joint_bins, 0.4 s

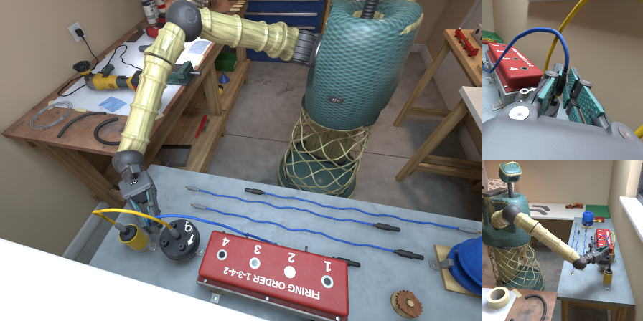R joints 123 32 19 74 70 -60 51, 988 -249 1017, 46 89 -2, 89 -46 1, 13. Torso joints 503. Base. Camera 1038 97 1536, -49 -37 -79, -52 85 -8

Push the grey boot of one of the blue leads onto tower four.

124 125 132 125 132 130 126 1 128 128 128 128
